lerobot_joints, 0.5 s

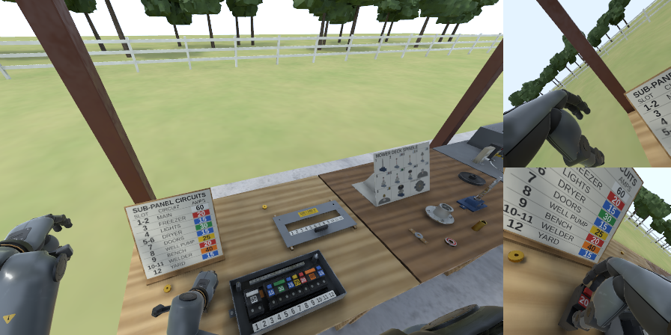R joints 3 -2 -61 81 -35 -83 91, 405 57 60, -1 0 -100, 91 -42 -1, 50, tips 17 13 124, 27 82 125, 6 78 125, -13 40 67. L joints -4 19 4 133 1 -75 22, 521 361 362, 33 11 -94, -90 -24 -35, 69, tips 17 -4 124, 27 -89 125, 6 -89 124, -13 -40 67. Torso joints 889. Base. Camera 132 -26 797, 76 -24 -61, -30 -95 0
{"right_j1.pos": 2.8, "right_j2.pos": -1.6, "right_j3.pos": -60.8, "right_j4.pos": 81.1, "right_j5.pos": -35.3, "right_j6.pos": -83.2, "right_j7.pos": 90.6, "right_grip.pos": 52, "right_thumb_x.pos": 17.1, "right_thumb_y.pos": 13.2, "right_thumb_z.pos": 123.8, "right_index_x.pos": 26.7, "right_index_y.pos": 82.0, "right_index_z.pos": 125.1, "right_middle_x.pos": 5.6, "right_middle_y.pos": 77.6, "right_middle_z.pos": 124.8, "right_ring_x.pos": -13.1, "right_ring_y.pos": 40.0, "right_ring_z.pos": 66.5, "left_j1.pos": -3.7, "left_j2.pos": 19.3, "left_j3.pos": 3.8, "left_j4.pos": 133.3, "left_j5.pos": 0.8, "left_j6.pos": -75.3, "left_j7.pos": 21.5, "left_grip.pos": 72, "left_thumb_x.pos": 16.7, "left_thumb_y.pos": -3.9, "left_thumb_z.pos": 123.8, "left_index_x.pos": 27.4, "left_index_y.pos": -89.0, "left_index_z.pos": 124.6, "left_middle_x.pos": 5.6, "left_middle_y.pos": -89.3, "left_middle_z.pos": 124.3, "left_ring_x.pos": -13.1, "left_ring_y.pos": -40.2, "left_ring_z.pos": 66.9, "t1.pos": 888.5, "forward.pos": 0.0, "left.pos": 0.0, "turn_left.pos": 0.0}

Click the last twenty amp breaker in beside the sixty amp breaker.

{"right_j1.pos": 2.8, "right_j2.pos": -1.6, "right_j3.pos": -60.8, "right_j4.pos": 80.6, "right_j5.pos": -35.4, "right_j6.pos": -82.6, "right_j7.pos": 91.0, "right_grip.pos": 39, "right_thumb_x.pos": 17.2, "right_thumb_y.pos": 20.7, "right_thumb_z.pos": 123.8, "right_index_x.pos": 25.4, "right_index_y.pos": 71.9, "right_index_z.pos": 125.1, "right_middle_x.pos": 5.6, "right_middle_y.pos": 74.8, "right_middle_z.pos": 124.8, "right_ring_x.pos": -13.2, "right_ring_y.pos": 40.0, "right_ring_z.pos": 66.6, "left_j1.pos": -3.7, "left_j2.pos": 19.3, "left_j3.pos": 3.8, "left_j4.pos": 133.3, "left_j5.pos": 0.8, "left_j6.pos": -75.3, "left_j7.pos": 21.5, "left_grip.pos": 71, "left_thumb_x.pos": 16.8, "left_thumb_y.pos": -3.9, "left_thumb_z.pos": 123.8, "left_index_x.pos": 27.2, "left_index_y.pos": -88.9, "left_index_z.pos": 124.6, "left_middle_x.pos": 5.6, "left_middle_y.pos": -89.5, "left_middle_z.pos": 124.4, "left_ring_x.pos": -13.1, "left_ring_y.pos": -40.2, "left_ring_z.pos": 67.0, "t1.pos": 888.5, "forward.pos": 0.0, "left.pos": 0.0, "turn_left.pos": 0.0}
